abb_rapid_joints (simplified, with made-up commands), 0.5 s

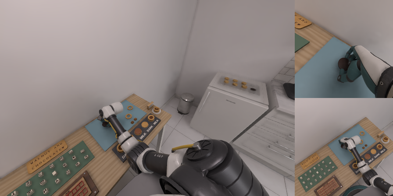R joints 31 -7 75 13 -72 -9, 599 -97 24, -7 23 -97, 96 26 0, 27, tips 16 18 107, 17 76 108, 7 44 66, -10 40 59, -21 40 54. Torso joints 399. Base. Camera 63 -57 661, 58 -49 -65, -64 -77 1
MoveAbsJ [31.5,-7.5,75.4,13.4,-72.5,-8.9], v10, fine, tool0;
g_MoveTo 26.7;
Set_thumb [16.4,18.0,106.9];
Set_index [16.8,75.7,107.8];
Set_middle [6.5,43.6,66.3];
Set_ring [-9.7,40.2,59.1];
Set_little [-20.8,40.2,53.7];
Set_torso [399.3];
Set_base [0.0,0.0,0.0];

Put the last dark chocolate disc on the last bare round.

MoveAbsJ [26.2,-2.1,90.5,18.3,-82.2,-7.2], v150, fine, tool0;
g_MoveTo 11.8;
Set_thumb [16.5,22.3,106.0];
Set_index [16.5,72.5,106.9];
Set_middle [6.5,44.7,64.8];
Set_ring [-9.8,41.1,58.0];
Set_little [-21.3,41.1,52.2];
Set_base [-0.1,-0.1,0.0];
